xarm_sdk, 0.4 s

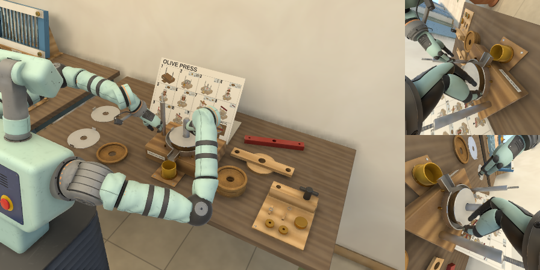R 550 -334 952, 49 -16 -86, 19 98 -7, 5, tips 13 27 104, 13 52 105, 6 37 57. L 504 -166 943, 42 17 -89, -18 98 10, 5, tips 13 -26 104, 13 -52 105, 6 -36 59. Base. Camera -311 -760 1720, 71 34 -62, 46 -88 5
right.set_servo_cartesian([550.0, -334.4, 951.6, -175.5, 30.9, 171.2])
right.set_gripper_position(54)
right.move_thumb(12.7, 26.7, 104.3)
right.move_index(13.1, 52.4, 105.1)
right.move_middle(5.6, 36.6, 56.9)
left.set_servo_cartesian([503.9, -165.7, 943.3, 173.6, 26.4, -172.3])
left.set_gripper_position(51)
left.move_thumb(12.8, -26.4, 104.2)
left.move_index(12.9, -52.1, 105.3)
left.move_middle(5.6, -35.5, 58.6)
base.move(0.0, 0.0, 0.0)

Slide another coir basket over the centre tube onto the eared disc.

right.set_servo_cartesian([492.3, -394.9, 970.0, -182.8, 21.9, 156.2])
right.set_gripper_position(70)
right.move_thumb(12.9, 26.2, 104.7)
right.move_index(13.1, 53.0, 105.6)
right.move_middle(5.6, 36.4, 60.8)
left.set_servo_cartesian([457.3, -88.1, 938.6, 176.0, 17.2, -159.8])
left.set_gripper_position(62)
left.move_thumb(12.5, -26.0, 104.2)
left.move_index(12.7, -52.4, 105.4)
left.move_middle(5.6, -35.4, 61.5)
base.move(0.0, 0.2, 0.0)
